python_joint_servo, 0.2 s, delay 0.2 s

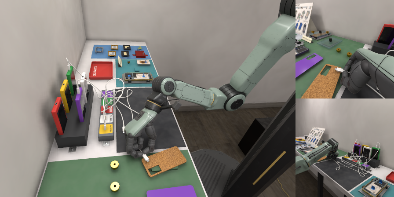R joints -53 13 99 30 -76 5, 299 537 3, -45 25 -86, 48 88 0, 0, tips 22 49 129, 25 64 131, 8 52 87, -13 49 77. Torso joints 623. Base. Camera 107 832 532, 44 -66 -61, -79 -61 9
arm.servo_j([-0.922, 0.224, 1.731, 0.532, -1.328, 0.081])
arm.gripper.move(0.000)
arm.move_thumb(0.022, 0.049, 0.129)
arm.move_index(0.025, 0.064, 0.131)
arm.move_middle(0.008, 0.052, 0.087)
arm.move_ring(-0.013, 0.049, 0.077)
torso.move(0.623)
base.move(0.000, 0.000, 0.000)

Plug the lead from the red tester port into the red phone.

arm.servo_j([-0.922, 0.228, 1.740, 0.530, -1.340, 0.088])
arm.move_thumb(0.023, 0.055, 0.125)
arm.move_index(0.026, 0.058, 0.127)
arm.move_middle(0.008, 0.052, 0.082)
arm.move_ring(-0.013, 0.048, 0.073)
